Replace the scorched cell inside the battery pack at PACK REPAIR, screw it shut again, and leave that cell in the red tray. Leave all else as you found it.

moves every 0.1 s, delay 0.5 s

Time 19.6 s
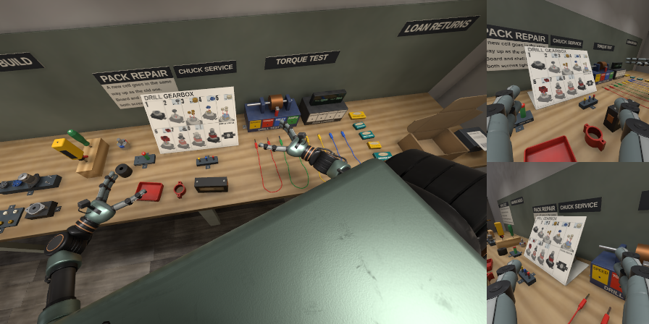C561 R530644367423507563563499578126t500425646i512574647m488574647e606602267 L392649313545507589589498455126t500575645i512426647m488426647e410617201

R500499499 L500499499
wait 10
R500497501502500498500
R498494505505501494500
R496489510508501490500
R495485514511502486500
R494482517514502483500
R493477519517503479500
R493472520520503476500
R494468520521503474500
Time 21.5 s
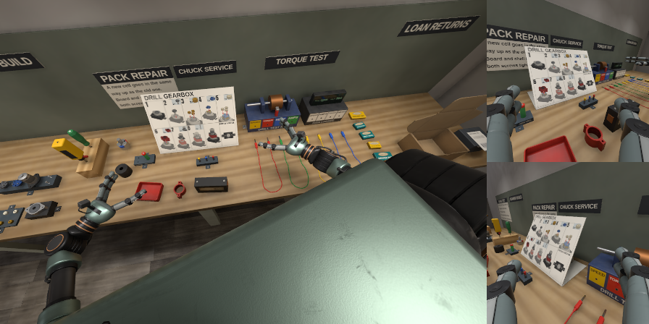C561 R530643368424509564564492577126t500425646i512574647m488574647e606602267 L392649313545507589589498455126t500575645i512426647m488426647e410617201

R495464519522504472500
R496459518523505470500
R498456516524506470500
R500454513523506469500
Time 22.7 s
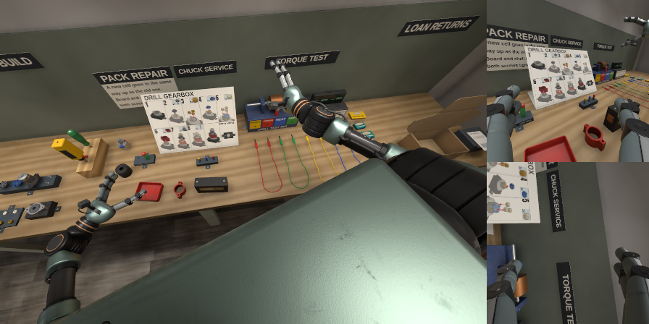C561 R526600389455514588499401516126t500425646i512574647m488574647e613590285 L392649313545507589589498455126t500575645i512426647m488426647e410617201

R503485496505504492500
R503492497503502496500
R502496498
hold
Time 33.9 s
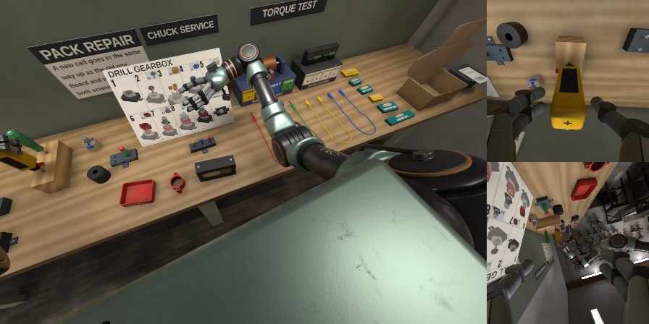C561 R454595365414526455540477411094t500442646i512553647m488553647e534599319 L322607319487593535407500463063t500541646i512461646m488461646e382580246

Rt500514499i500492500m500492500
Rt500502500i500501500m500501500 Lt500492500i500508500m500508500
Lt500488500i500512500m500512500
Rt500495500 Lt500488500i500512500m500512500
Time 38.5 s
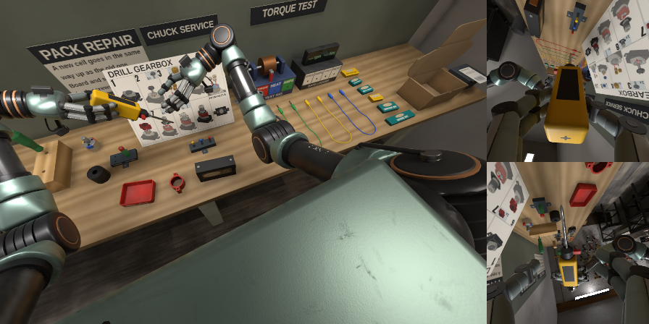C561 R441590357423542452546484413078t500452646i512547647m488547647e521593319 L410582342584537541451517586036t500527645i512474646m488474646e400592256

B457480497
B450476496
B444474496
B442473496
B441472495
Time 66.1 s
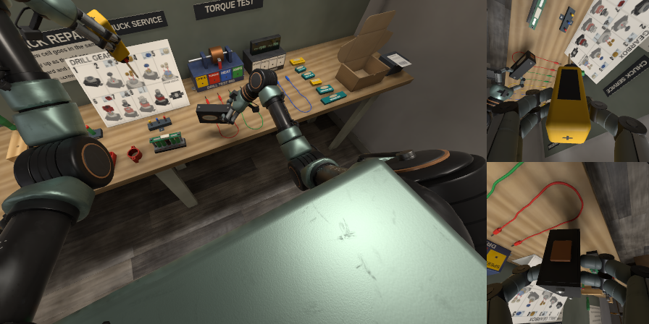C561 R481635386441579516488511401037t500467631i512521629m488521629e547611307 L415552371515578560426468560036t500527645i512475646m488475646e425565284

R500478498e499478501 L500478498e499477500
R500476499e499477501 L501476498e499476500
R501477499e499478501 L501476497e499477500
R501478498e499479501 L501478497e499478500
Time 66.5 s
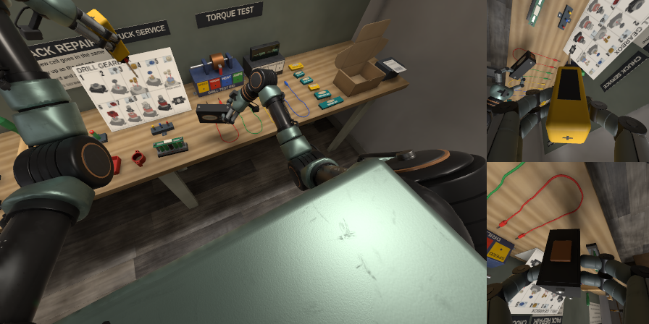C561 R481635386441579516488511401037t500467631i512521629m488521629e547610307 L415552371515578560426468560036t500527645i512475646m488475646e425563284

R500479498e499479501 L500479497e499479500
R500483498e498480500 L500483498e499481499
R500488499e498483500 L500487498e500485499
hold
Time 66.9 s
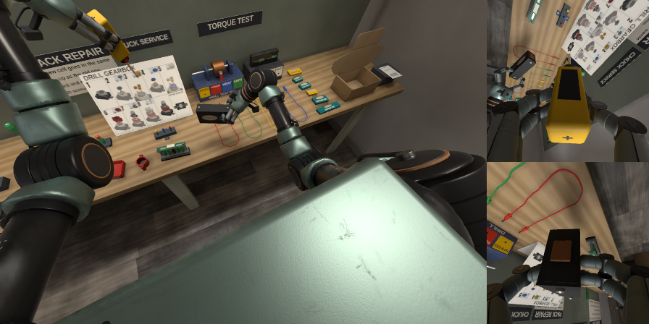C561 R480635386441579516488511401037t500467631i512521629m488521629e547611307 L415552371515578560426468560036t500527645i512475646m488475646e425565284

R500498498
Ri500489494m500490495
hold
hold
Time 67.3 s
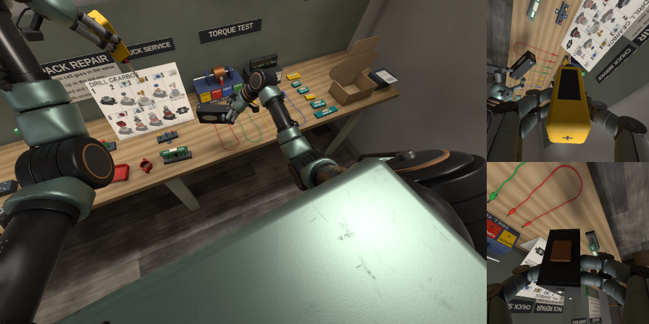C561 R480636386441579516488511401037t500467631i512521629m488521629e547611306 L415553371515578560426468560036t500527645i512475646m488475646e425565284

B501501501
B505507505
B512517514
B521529523
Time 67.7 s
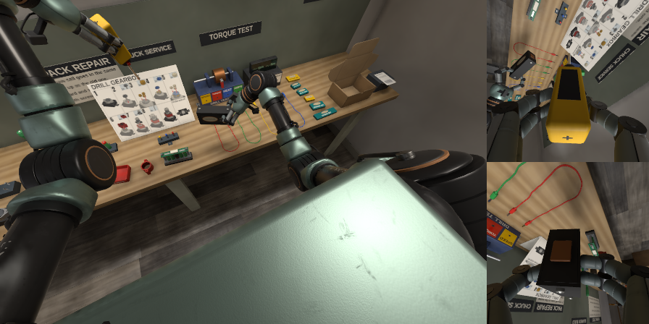C561 R481637386441579516488511401037t500467631i512521629m488521629e547612306 L415554371515578560426468560036t500527645i512475646m488475646e425566284

B528539531
B534548536
B535551539
B536552541
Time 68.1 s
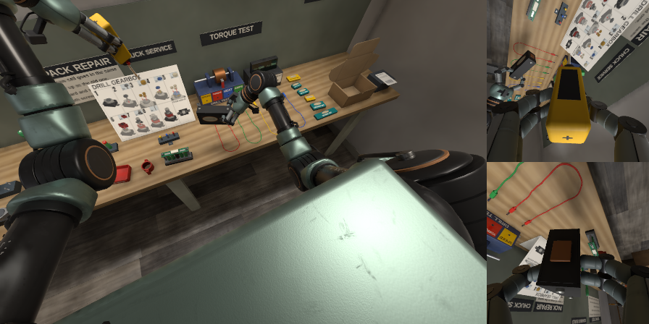C561 R480637386440579516488511401037t500467631i512521629m488521629e546612306 L415554371515578561426468560036t500527645i512475646m488475646e424566284

B533548538
B529541533
B524534527
B516523518
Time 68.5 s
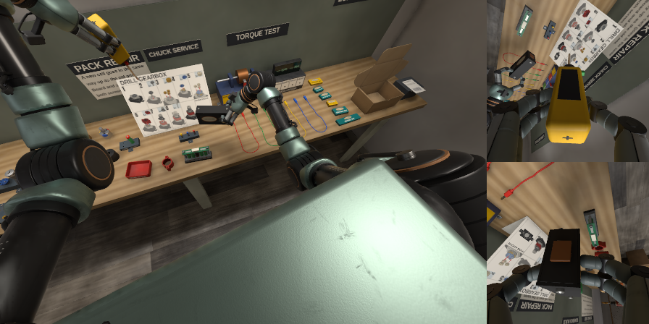C561 R479637386440579516488511401037t500467631i512521629m488521629e545611306 L413554371515578560426468560036t500527645i512475646m488475646e423566283

B507511509
hold
hold
hold
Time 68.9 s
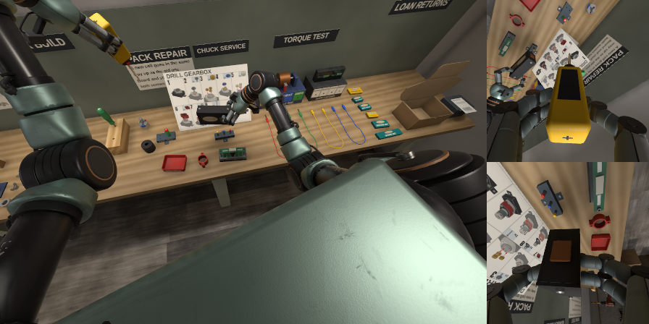C561 R481637386441579516488511401037t500467631i512521629m488521629e546612306 L415555370516578560426469560036t500527645i512475646m488475646e424566283

hold
hold
hold
hold
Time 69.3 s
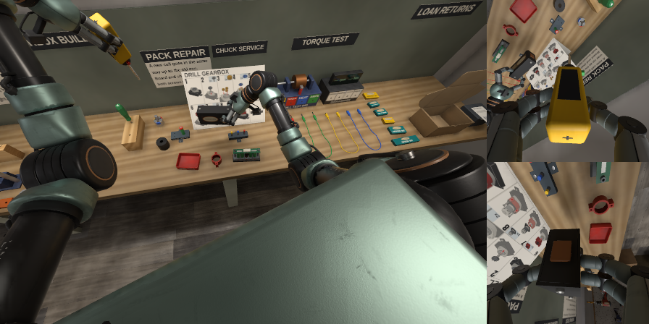C561 R482637386441579516488511401037t500467631i512521629m488521629e550612306 L416554370516578561426469560036t500527645i512475646m488475646e428566283

hold
hold
hold
R513510506499503502500
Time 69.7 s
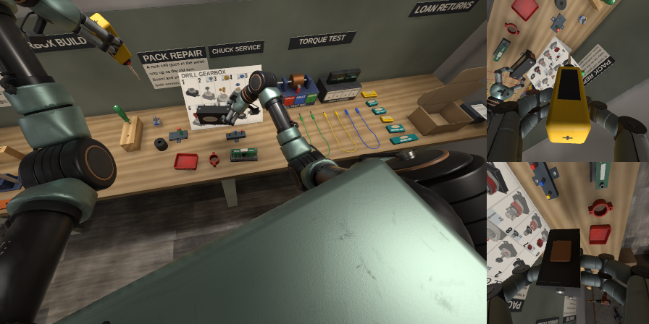C561 R480637386440579516488511401037t500467631i512521629m488521629e546612306 L415554371515578560427468560036t500527645i512475646m488474646e424566284

R523522513498507503500
R533529517498510503500
R538529517499511503500
R543529516500511502500
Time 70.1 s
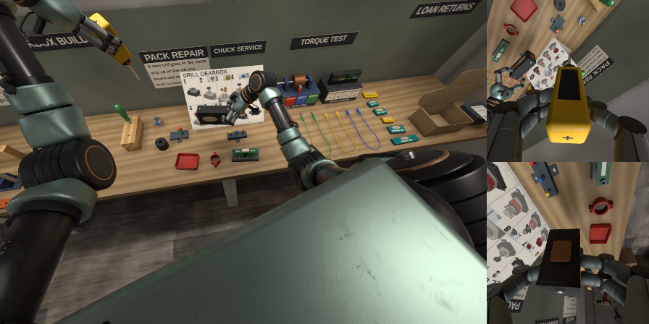C561 R481637386441579516488511401037t500467631i512521629m488521629e548612306 L415554371515578561426468560036t500527645i512475646m488474646e426566284

R543528513500511501500 Li500520494m500521493
R545527512500512500500
R544525510501512500500
R546525509501512500500
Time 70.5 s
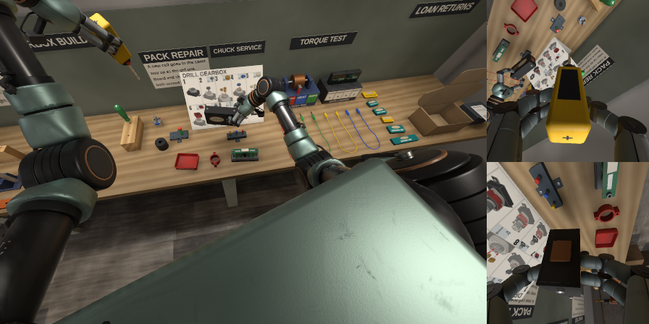C561 R489645391440577519480508402037t500467631i512521629m488521629e554611306 L415554371515578560426468560036t500527645i512475646m488474646e425566284

R545525508501511499500
R545527507501511498500
R543528505502511498500
R533530503502508498500
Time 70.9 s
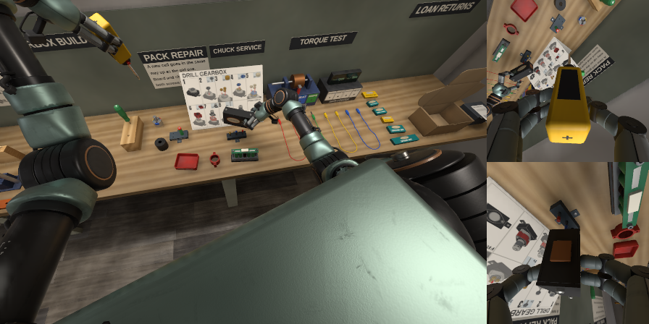C561 R507657398442576528464507407037t500467631i512521629m488521629e565611305 L415554371515578561426468560036t500527645i512474646m488474646e425566284

R523530501501506499500 L499498497
R511528500
R503523499501501499500
R499520498
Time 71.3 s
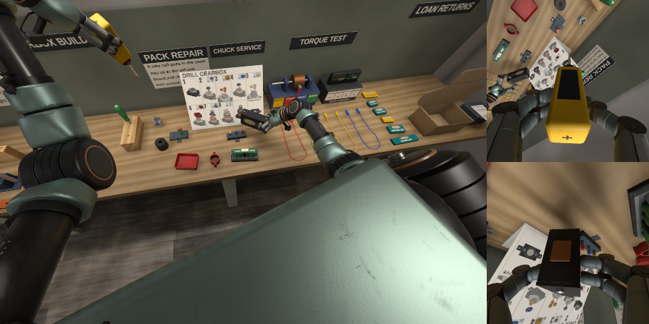C561 R524668402447577537451508413037t500467631i512521629m488521629e573610303 L415554371515578560426468560036t500527645i512474646m488474646e425566284

R499515498
R500507498
hold
hold
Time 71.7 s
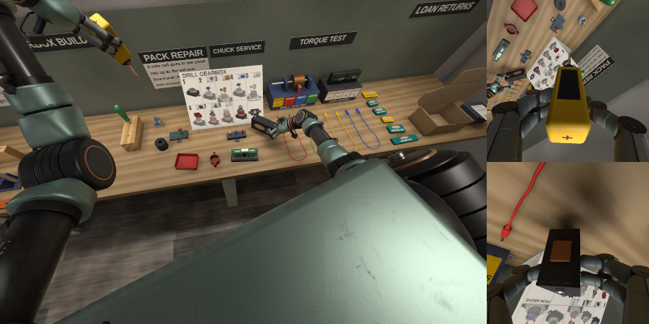C561 R537683405453577544441510420037t500467631i512521629m488521629e573609304 L415554371515578560426468560036t500527645i512474646m488474646e424566284

hold
Rt500510497i500492496m500493497
Rt500503499i500497499m500497499
Rt500499501i500501500m500501500
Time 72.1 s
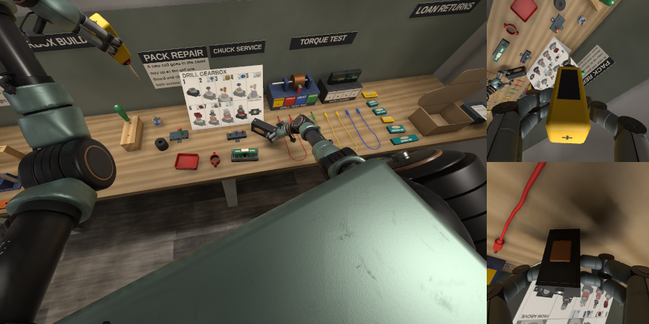C561 R537690405454577544441511420037t500467632i512521629m488521629e569609307 L415554371515578560426468560036t500527645i512474646m488474646e425566284

Rt500498503i500502500m500502500
Rt500497506i500504500m500504500
Rt500497506i500504500m500505500
Rt500493509i500512507m500512507
Rt500497504
Rt500499500i500510507m500509507
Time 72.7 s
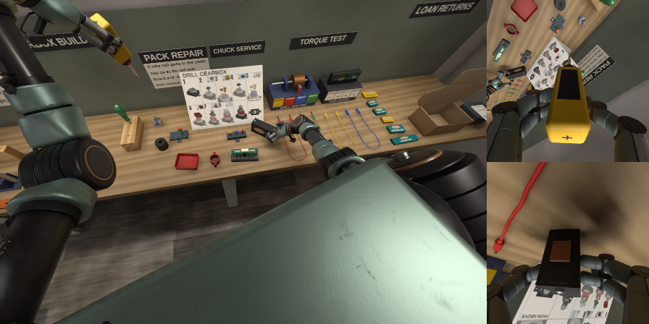C561 R537690405454577544441511420039t500466632i512521629m488521629e568609307 L415554371515578560426468560036t500527645i512474646m488474646e425566284

Rt500503495m500505503
hold
hold
hold
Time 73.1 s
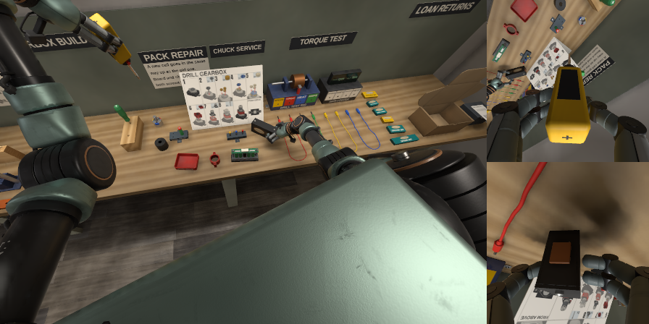C561 R537690404454577544441511420049t500461639i512527630m488527631e568609307 L415554371515578560426468560036t500527645i512474646m488474646e425566284

hold
R500496498
R504490495
R507483491
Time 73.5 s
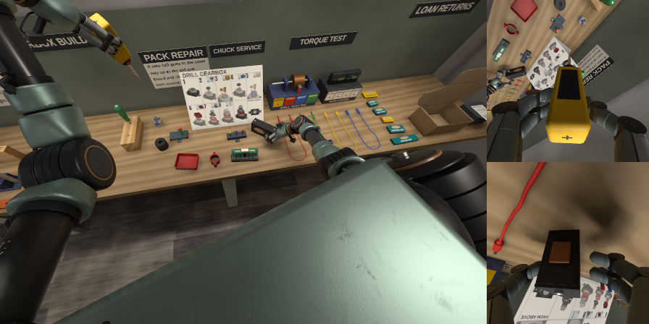C561 R537690405454577544441511420058t500462638i512536637m488536637e568609307 L415554371515578560426468560036t500527645i512474646m488474646e425566284

R509479489
R509476488
R503472482500497498500
R496468476501494494500
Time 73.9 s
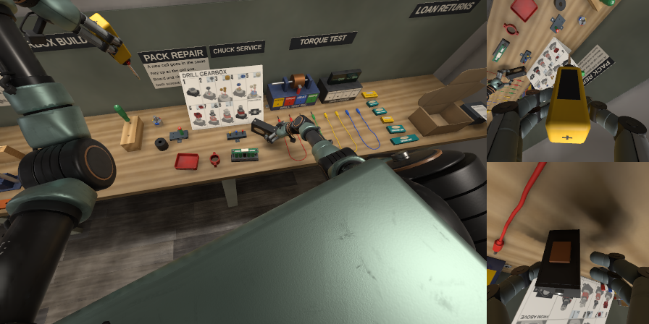C561 R537690405454577544441511420058t500462637i512536637m488537637e569609307 L415554371515578560426468560036t500527645i512474646m488474646e425566284

R485468469502491490500
R474471465502488487500
R466475464502486485500
R463478464502486484500
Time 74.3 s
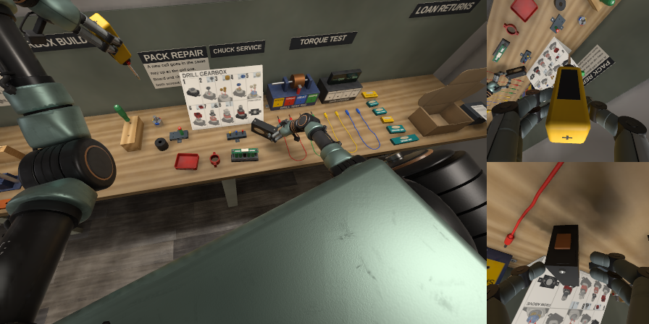C561 R541682401454577544441511420058t500462636i512536637m488537637e577610300 L415554371515578560426468560036t500527645i512474646m488474646e425566284

R461481465502485484500
R460483466502485484500
R461485468502486484500
R462487469502486485500
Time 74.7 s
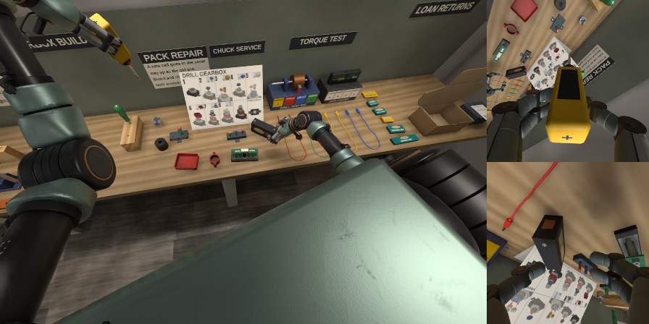C561 R535670389460582541454520414058t500462636i512537637m488537637e586611291 L415554371515578560426468560036t500527645i512474646m488474646e424566284

R466489473502488487500
R474492479501491490500
R487496488500495494500
R496499495
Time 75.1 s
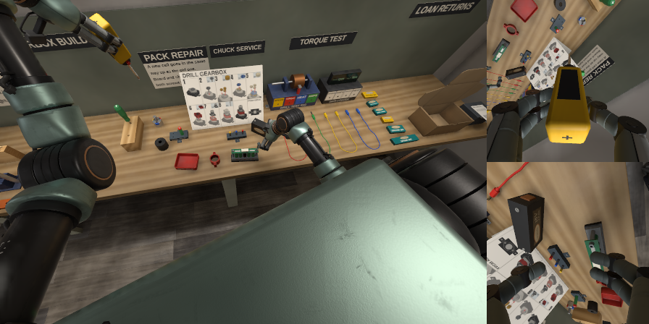C561 R520663375472589536479531407058t500462636i512537637m488537637e574618284 L415554371515578560426468560036t500527645i512474646m488474646e425566284

hold
hold
hold
hold
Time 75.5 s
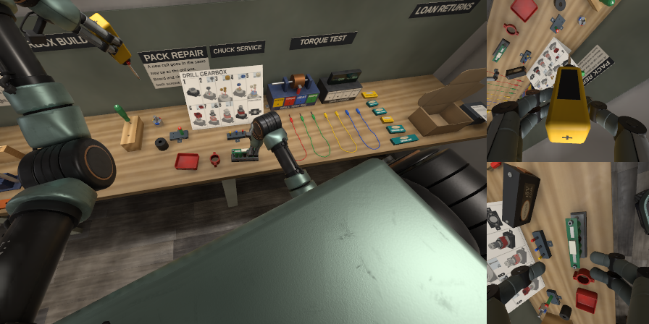C561 R507658364483592534501535406058t500462636i512537637m488537637e553624276 L415554371515578561426468560036t500527645i512474646m488474646e425566284

hold
R499499499
hold
hold
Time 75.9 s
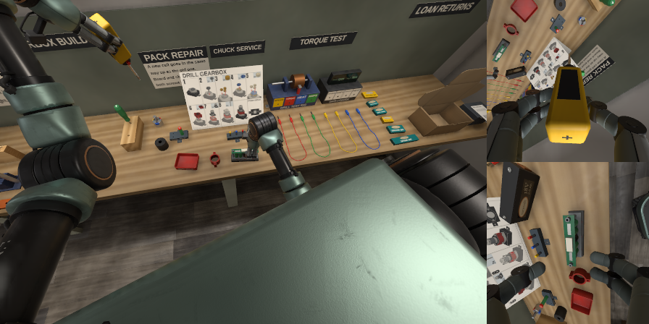C561 R505658363484593534503535406058t500462636i512537637m488537637e550624274 L415554371515578560426468560036t500527645i512474646m488474646e425566284

hold
R497510507492501496500t500506494i500492493m500492493
R493522516484501492500t500508496i500499500m500499500
R491526518479501491500t500504500i500498500m500498500
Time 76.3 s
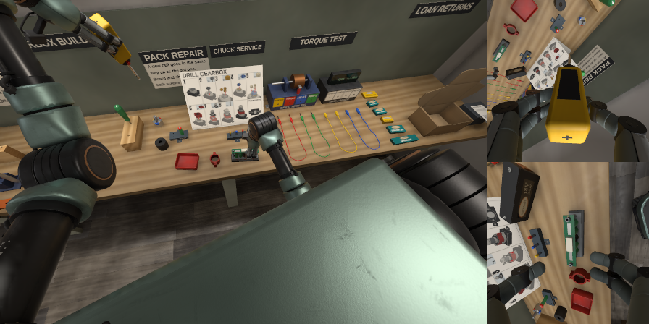C561 R505658363484593534503535406058t500462636i512537637m488537637e550624275 L415554371515578561426468560036t500527645i512474646m488474646e425566284

R492524514479500491500t500501498i500498497m500497497
R495522507485500493500t500505497i500497495m500497495
R499522501492500496500t500501496
R501522497i500498498m500498498
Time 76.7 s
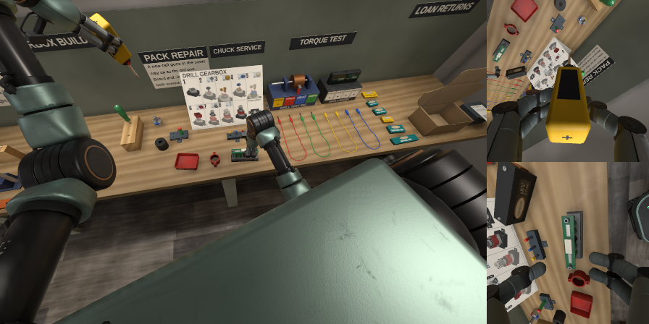C561 R504662366488596527504527404051t500465634i512533634m488533634e548623278 L415554371515578561426468560036t500527645i512474646m488474646e425566285

R501519497t500499499i500496499m500496499
R500518498
R500516499t500503500i500499500m500499500
R500510500t500505499i500499499m500499499
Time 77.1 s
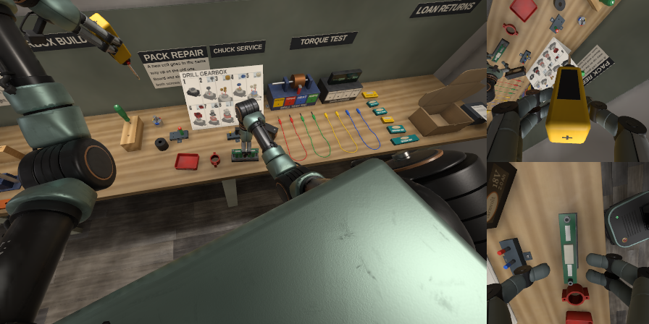C561 R502673370499600501505501400043t500470631i512530632m488530632e538616295 L415554371515578560426468560036t500527645i512474646m488474646e426566283

R500504499t500502500i500499500m500499500
Rt500501500i500498500
Rt500502499i500496499m500497499
Rt500500501i500499500m500499500
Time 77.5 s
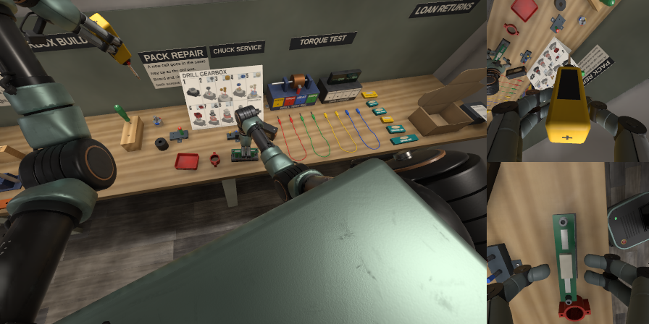C561 R502681370500600500505500400041t500469629i512527630m488527630e536615298 L415554371515578561426468560036t500527645i512474646m488474646e425566284

hold
Rt500504501i500496501m500496501
hold
Rm500496501
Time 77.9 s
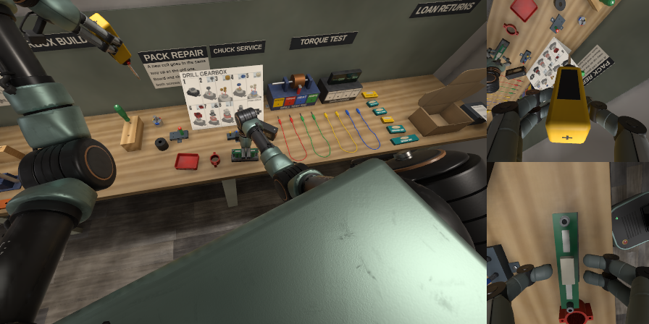C561 R502684370500600500505500400037t500473629i512526630m488526630e536615298 L415554371515578560426468560036t500527645i512474646m488474646e425566284

Rt500503500i500495500m500495500
Rt500503500i500495500m500495500
Ri500495500m500495500
Rt500503500i500495500m500495500
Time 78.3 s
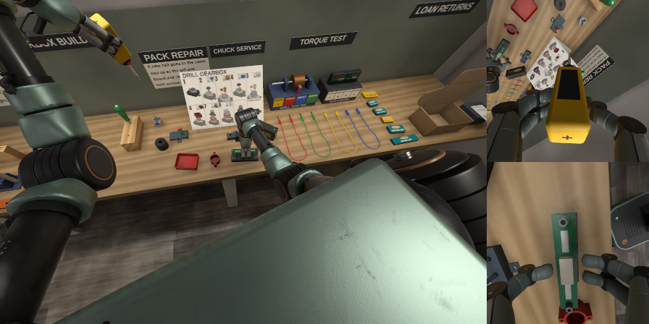C561 R502684370500600500505500400032t500475630i512524630m488524630e536615298 L415554371515578560426468560036t500527645i512474646m488474646e425566284

Rt500499500i500499500m500499500
Rt500502498i500498499m500498499
Ri500498498
R500497499t500505498i500497499m500497499
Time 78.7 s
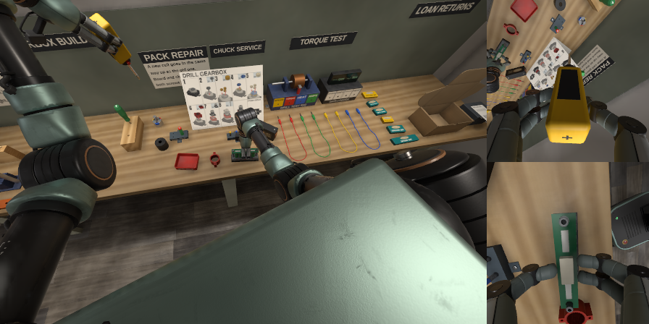C561 R502684370500600500505500400023t500479630i512518631m488519631e536615298 L415554371515578561426468560036t500527645i512474646m488474646e425566284

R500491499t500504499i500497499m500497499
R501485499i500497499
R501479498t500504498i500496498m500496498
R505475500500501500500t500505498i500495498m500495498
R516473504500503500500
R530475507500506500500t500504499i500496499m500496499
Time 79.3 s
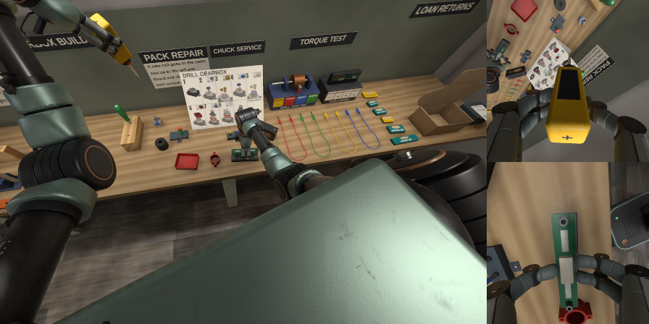C561 R502683370500600500505500400020t500480629i512517631m488517631e536615298 L415554371515578560426468560036t500527645i512474646m488474646e425566284

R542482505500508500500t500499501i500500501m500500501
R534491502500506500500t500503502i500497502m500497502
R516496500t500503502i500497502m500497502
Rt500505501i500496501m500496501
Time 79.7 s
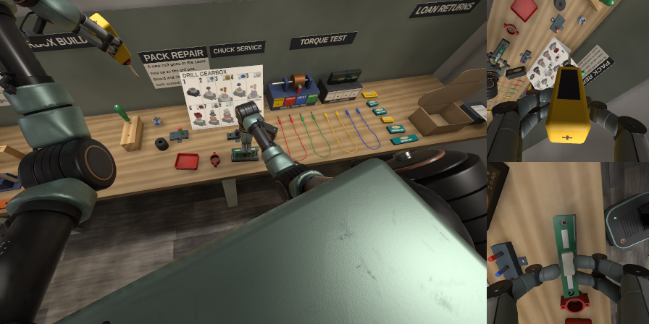C561 R503674371500600500504500400013t500483628i512513629m488513629e537615298 L415554371515578561426468560036t500527645i512474646m488474646e425566284

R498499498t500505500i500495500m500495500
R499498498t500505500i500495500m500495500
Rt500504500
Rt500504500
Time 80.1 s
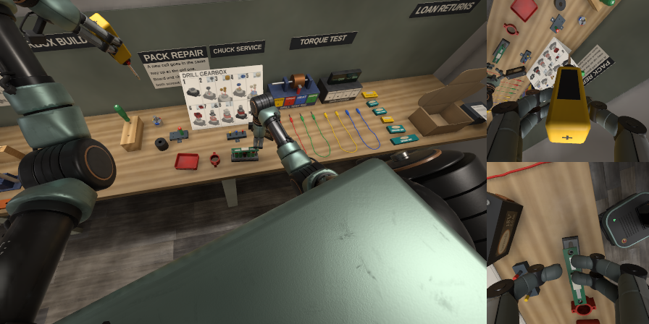C561 R517668373500600501495501400009t500485629i512511630m488511631e548616299 L415554371515578560426468560036t500527645i512474646m488474646e425566284

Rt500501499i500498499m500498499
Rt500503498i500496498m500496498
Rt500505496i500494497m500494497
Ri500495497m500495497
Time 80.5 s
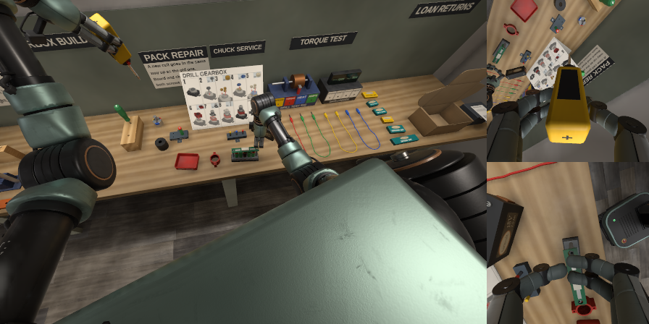C561 R517668373500600501495501400000t500491630i512506631m488506631e549616299 L415554371515578560426468560036t500527645i512474646m488474646e425566284

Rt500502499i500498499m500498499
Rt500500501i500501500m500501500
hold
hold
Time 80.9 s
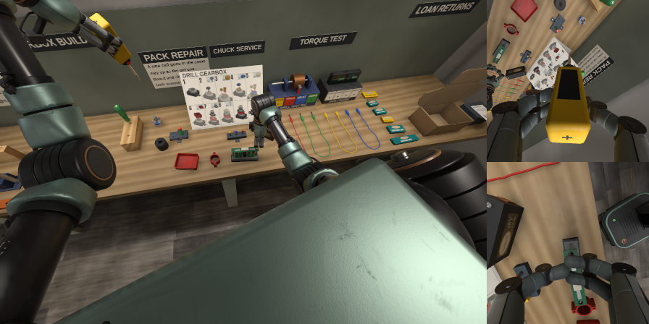C561 R517668373500600500495500400000t500493629i512503630m488503630e549616299 L415554371515578561426468560036t500527645i512474646m488474646e425566284

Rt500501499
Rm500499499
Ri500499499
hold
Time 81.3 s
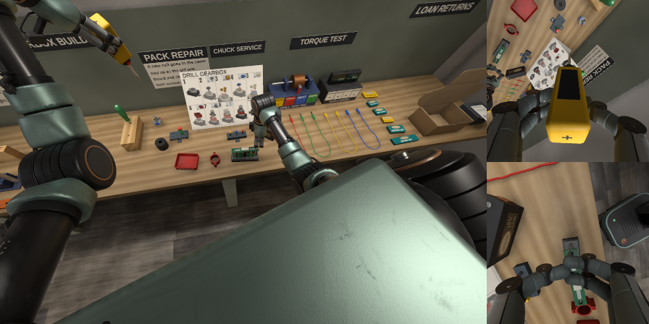C561 R517668373500600500495500400000t500494629i512503630m488503630e549616299 L415554371515578560426468560036t500527645i512474646m488474646e425566284

Rt500497500i500502500m500502500
Rt500489502i500512501m500512501
Rt500482502i500516500m500516500
Rt500482501i500520501m500520501
Ri500514500m500514500
hold
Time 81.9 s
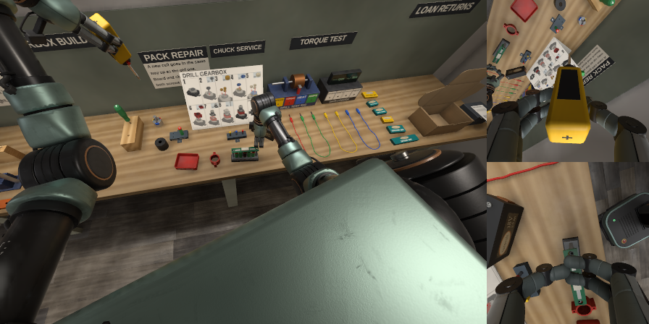C561 R517668373500600500495500400000t500494629i512503630m488503630e549616299 L415554371515578560426468560036t500527645i512474646m488474646e425566284

hold
hold
hold
hold
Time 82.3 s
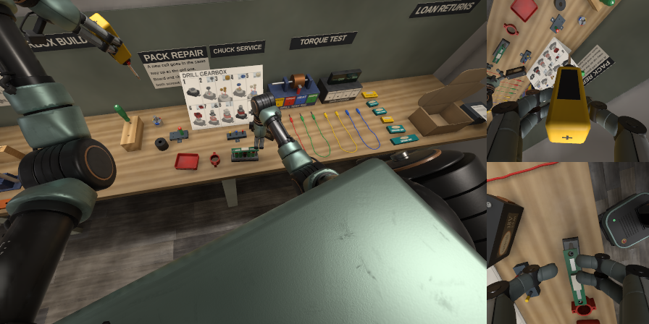C561 R517668373500600500495500400027t500477630i512520631m488520631e549616299 L415554371515578560426468560036t500527645i512474646m488474646e425566284

hold
R499498499
R487498496500497500500
R470497492500492500500
R463500491500491500500
R466506492500491499500
R479513494500494499500
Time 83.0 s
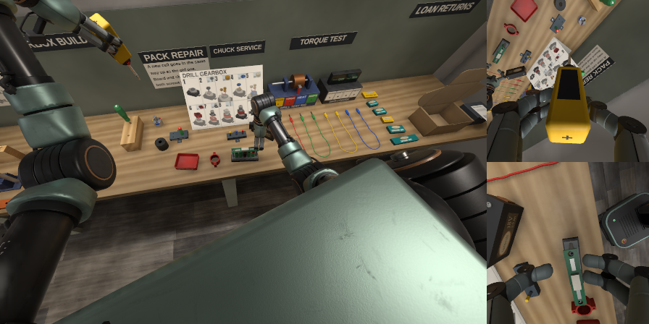C561 R517668373500600500495500400036t500473630i512526631m488526631e549616299 L415554371515578560426468560036t500527645i512474646m488474646e425566284

R491515497
R500515499
R502514499
R501514499
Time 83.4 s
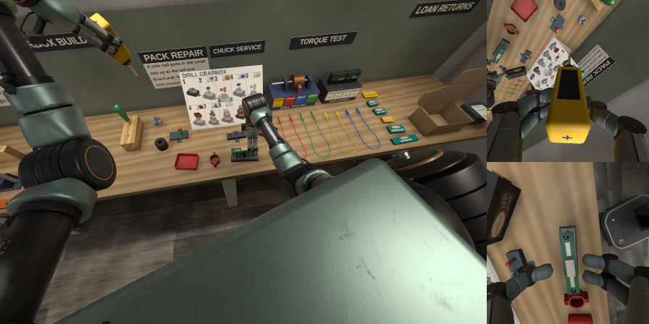C561 R507668371500600500504500400036t500473630i512526631m488526631e541615298 L415554371515578560426468560036t500527645i512474646m488474646e425566284

R500513498
R500509498
hold
hold
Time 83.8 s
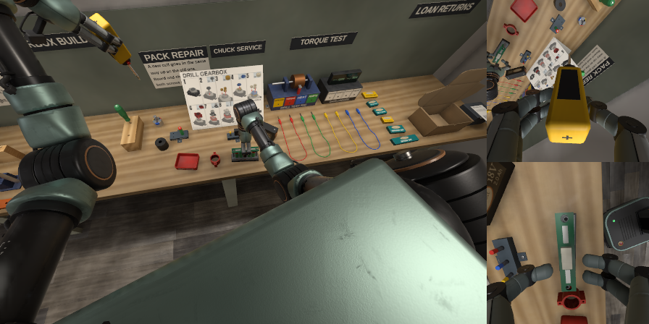C561 R502674370501600500509500400036t500473630i512526631m488526631e536615298 L415554371515578561426468560036t500527645i512474646m488474646e425566284

hold
hold
hold
hold
